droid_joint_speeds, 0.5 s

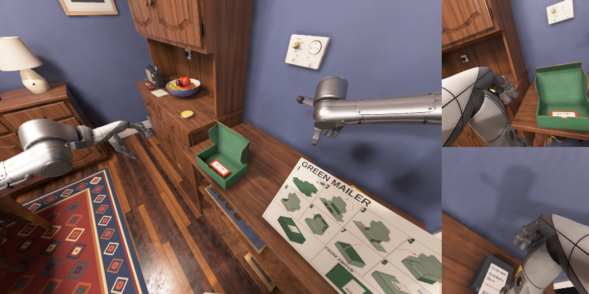R joints 96 70 -100 113 66 -87 116, 679 -371 1079, -5 -4 -100, 62 -79 0, 75, tips 11 5 134, 25 97 136, 7 96 136, -12 97 131. L joints 2 81 -2 135 67 -36 44, 558 311 1103, 22 -46 -86, -91 21 -34, 75, tips 11 -5 134, 25 -97 135, 6 -96 136, -11 -97 131. Torso joints 758. Base. Camera 153 -7 1465, 75 6 -66, 7 -100 -1

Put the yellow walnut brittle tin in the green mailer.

[-0.21, 0.40, -0.12, 0.08, -0.24, 0.26, -0.12, 0.27, 0.000, 0.000, 0.000, 0.000, 0.000, 0.000, 0.000, 0.000, 0.000, 0.000, 0.000, 0.000, 0.00, 0.00, 0.00, 0.00, 0.00, 0.00, -0.01, 0.28, 0.000, 0.000, 0.000, 0.000, 0.000, 0.000, 0.000, 0.000, 0.000, 0.000, 0.000, 0.000, 0.001, 0.000, 0.000, 0.000]
